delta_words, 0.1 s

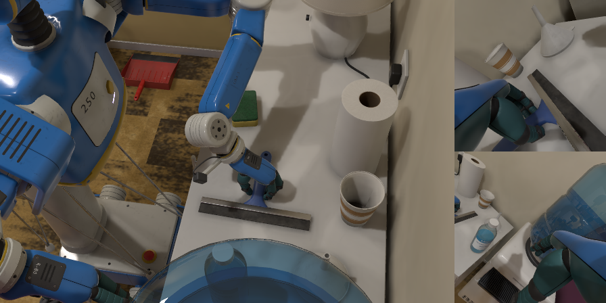R -235 687 227, 0 100 0, 98 0 -18, 96, tips 15 -12 123, 21 106 124, 4 106 125. L 11 1016 575, 0 100 1, -98 0 22, 24, tips 16 -26 125, 21 -65 126, 4 -66 126. Camera 1032, -5 83 56, 100 6 0

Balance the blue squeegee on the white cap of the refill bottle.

R tipaway 0t500500500 L right 0 close 16t500485496i499509497m500503498
